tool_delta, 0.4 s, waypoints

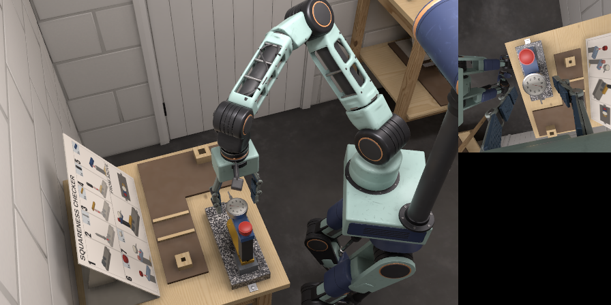R -15 1053 760, 0 100 -1, -95 0 -32, 82. Base. Camera 1295, -2 75 66, 100 3 0

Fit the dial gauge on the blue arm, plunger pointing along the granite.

R499472424500500500540 B500500500
